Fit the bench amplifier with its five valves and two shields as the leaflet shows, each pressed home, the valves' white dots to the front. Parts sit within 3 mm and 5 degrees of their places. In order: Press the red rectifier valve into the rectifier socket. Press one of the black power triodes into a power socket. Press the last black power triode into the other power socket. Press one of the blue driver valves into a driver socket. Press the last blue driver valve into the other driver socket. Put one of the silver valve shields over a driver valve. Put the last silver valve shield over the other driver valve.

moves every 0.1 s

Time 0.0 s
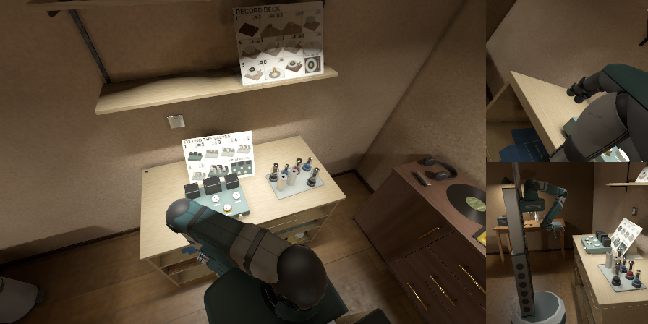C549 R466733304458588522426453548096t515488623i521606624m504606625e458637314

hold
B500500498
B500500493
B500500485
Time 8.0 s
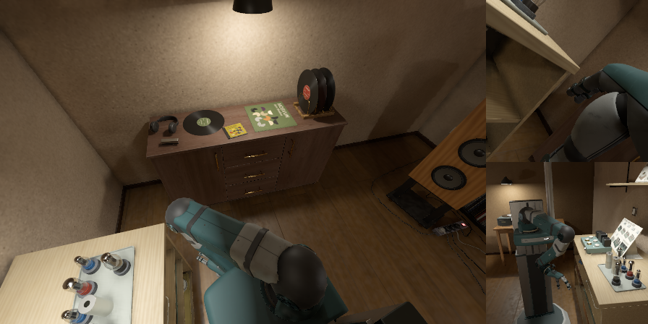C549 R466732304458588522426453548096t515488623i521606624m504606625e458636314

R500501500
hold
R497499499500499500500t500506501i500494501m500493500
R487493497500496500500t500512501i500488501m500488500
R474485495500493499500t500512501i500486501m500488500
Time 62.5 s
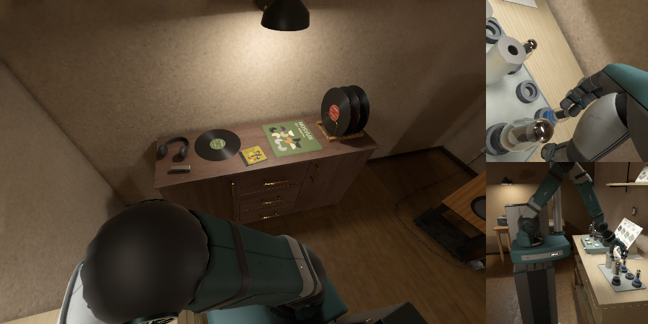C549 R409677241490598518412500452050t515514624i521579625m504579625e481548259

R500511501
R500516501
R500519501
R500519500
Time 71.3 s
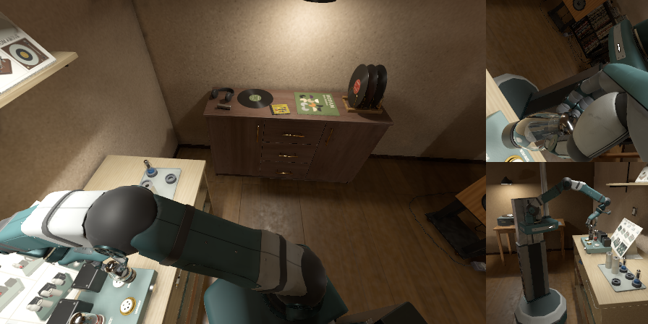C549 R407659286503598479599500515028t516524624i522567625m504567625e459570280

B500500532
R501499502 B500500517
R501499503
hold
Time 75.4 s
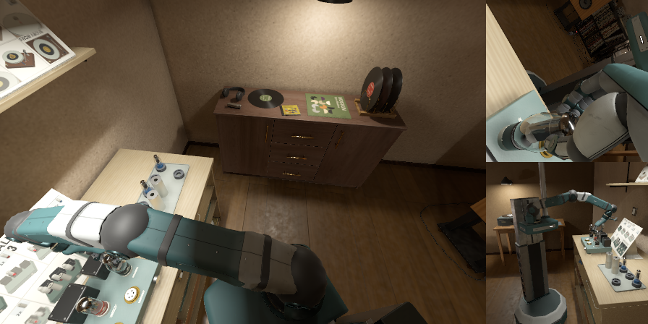C549 R394674295502598479599500511028t516523624i522567625m505567625e448594285

R500502499
R500500499
R500498499
hold
R500500499
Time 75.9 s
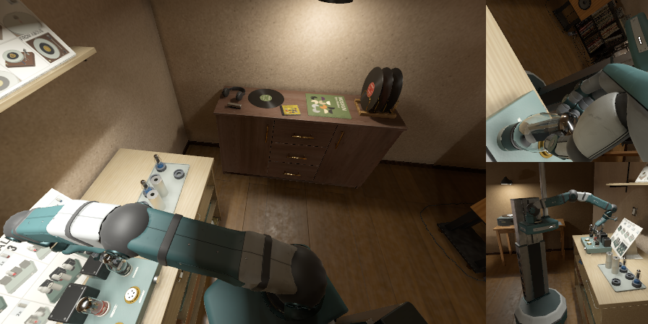C549 R394674295502598478599500511028t516523624i522567625m505567625e448594285

R500502499
R500504499
hold
hold
R500500500500500500500
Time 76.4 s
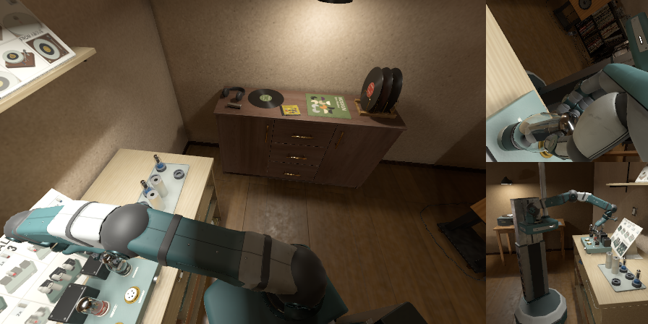C549 R394674295502598478599500511028t516523624i522567625m505567625e448594285

hold
hold
hold
R500500500
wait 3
R500500500t501522494i499486496m500493497
Rt500511498i499493498m500497499
Rt500499500i500501500m500501500
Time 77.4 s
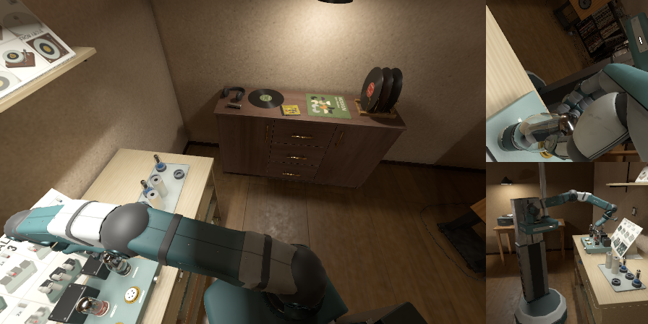C549 R394674295502598478599500510029t516523624i521567625m504567625e448594285

Rt500498500i500502500m500502500
Rt500496500i500504500m500504500
Rt500494500i500507500m500508500
hold
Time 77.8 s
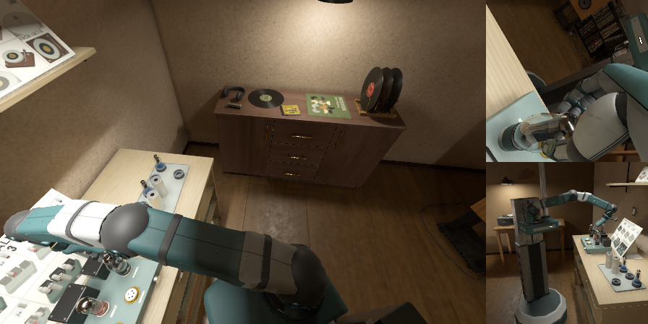C549 R394674295502598478599500511041t516518624i522573625m504574625e448594285

Rt500499500m500504500
hold
R500493499
R500483498
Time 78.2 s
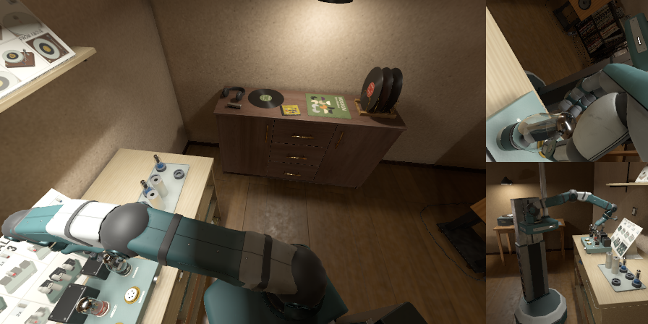C549 R394672295502598478599500511043t516518624i522575625m504576625e449593285

R500478500
R500479505
R499487519496499503500
R497496536492496508500t499499500i499502500m500501500
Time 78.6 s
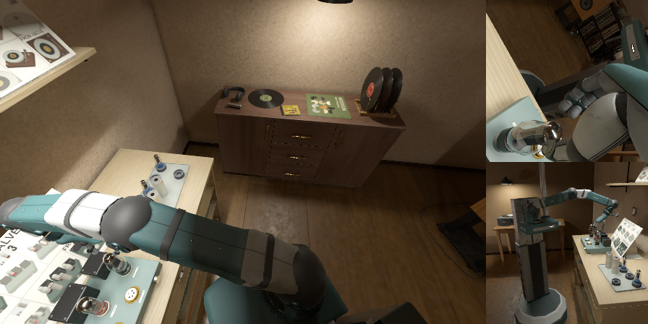C549 R393665300499597475599504512043t516518624i522575625m504576625e450590287

R496503546488488515500t499497500i499503500m500503500
R497507548486479522500i500503500
R497509544487473525500
R496509540490469525500
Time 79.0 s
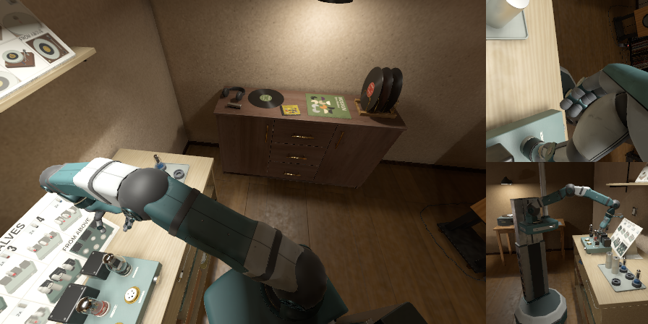C549 R391668319482587453584538538048t515515624i521579625m504579625e456583298

R495510538493467524500
R494511538497466523500
R494510536501465522500
R494509535504464520500
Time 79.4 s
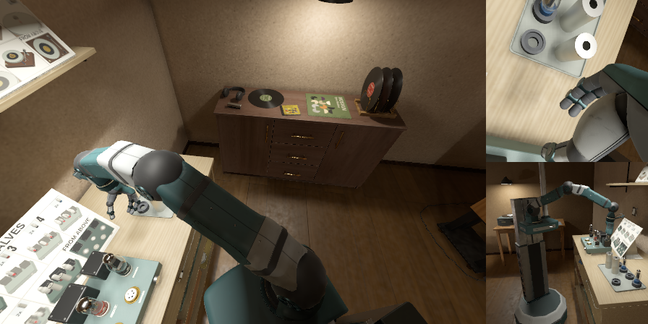C549 R389672335484579441539560570049t515515624i521579625m504579625e462578305

R494509534507463518500
R493510534510463517500
R493509533512464515500
R494508532515464513500
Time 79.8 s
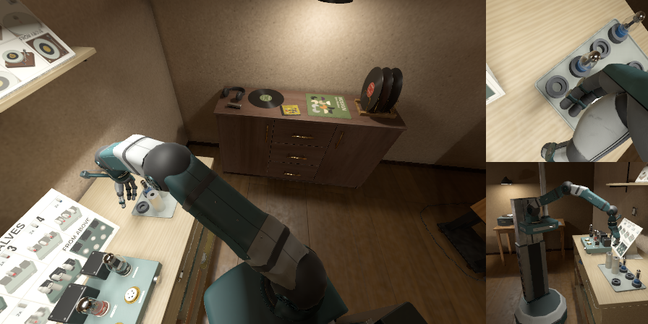C549 R387676350497585447482551584049t515515624i521579625m504579625e465578311

R495508531517464511500
R495509530519464509500
R495509529521465508500
R495509529523466506500
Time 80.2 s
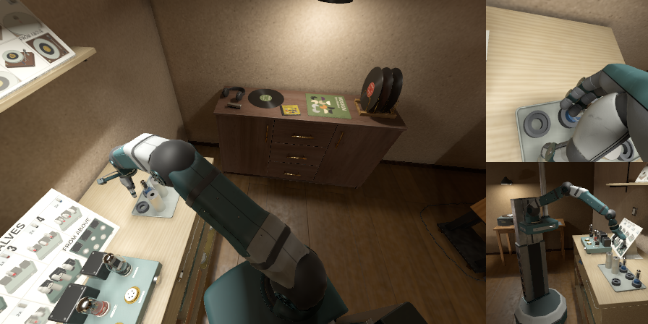C549 R385680364507597475434523572049t515515624i521579625m504579625e466580314

R495510532525468504500
R495513537526470503500
R496513537521478502500
R496510532513489501500
